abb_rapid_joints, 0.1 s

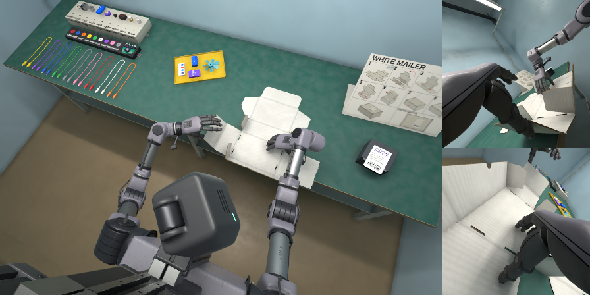R joints 47 -6 53 34 -94 -79, 623 -107 16, 1 2 -100, 5 100 2, 96, tips 15 -12 123, 26 105 124, 5 106 125, -16 106 122, -40 102 103. L joints 15 30 97 103 -63 -63, 557 209 132, 35 -66 -67, -31 59 -75, 96, tips 15 15 122, 26 -105 124, 5 -107 125, -16 -107 122, -40 -102 103. Torso joints 470. Base. Camera 170 -110 1109, 31 23 -92, 39 -92 -10
T_ROB_R: MoveAbsJ [46.9,-5.8,53.3,33.8,-94.0,-79.2], vmax, fine, tool0;
T_ROB_R: g_MoveTo 96.0;
T_ROB_R: Set_thumb [14.9,-12.1,122.7];
T_ROB_R: Set_index [25.9,105.1,124.0];
T_ROB_R: Set_middle [5.0,105.8,125.2];
T_ROB_R: Set_ring [-16.1,106.3,121.8];
T_ROB_R: Set_little [-39.7,102.0,103.2];
T_ROB_L: MoveAbsJ [15.1,29.5,97.4,103.1,-62.8,-63.2], vmax, fine, tool0;
T_ROB_L: g_MoveTo 96.0;
T_ROB_L: Set_thumb [14.7,14.7,122.1];
T_ROB_L: Set_index [25.9,-105.3,124.5];
T_ROB_L: Set_middle [5.0,-106.8,125.0];
T_ROB_L: Set_ring [-16.1,-106.5,121.7];
T_ROB_L: Set_little [-39.7,-102.1,103.2];
Set_torso [469.6];
Set_base [0.0,0.0,0.0];

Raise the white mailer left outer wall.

T_ROB_R: MoveAbsJ [46.3,-6.8,52.0,29.5,-93.4,-78.6], vmax, fine, tool0;
T_ROB_R: g_MoveTo 88.0;
T_ROB_R: Set_thumb [14.9,-11.9,122.7];
T_ROB_R: Set_index [26.0,105.2,124.0];
T_ROB_R: Set_middle [5.0,95.4,128.2];
T_ROB_R: Set_ring [-16.2,106.4,121.8];
T_ROB_L: MoveAbsJ [15.6,24.4,105.2,92.1,-63.9,-52.7], vmax, fine, tool0;
T_ROB_L: Set_thumb [16.2,10.4,123.9];
T_ROB_L: Set_index [26.1,-106.5,124.3];
T_ROB_L: Set_ring [-16.2,-106.5,121.7];
Set_torso [468.5];
Set_base [0.1,0.0,0.0];
